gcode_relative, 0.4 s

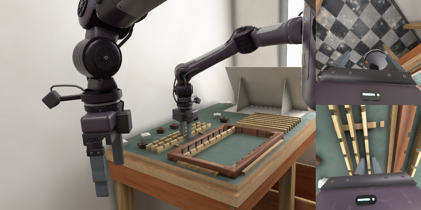R 568 -367 45, 0 0 -100, -94 34 0, 21. L 477 373 236, -1 0 -100, 30 -95 0, 110. Base. Camera 202 769 462, 39 -89 -22, -92 -38 -8

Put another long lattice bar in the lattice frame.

T1 G91 G1 X-0.7 Y-1.0 Z0.9 A0.0 B0.0 C0.0 S0.1
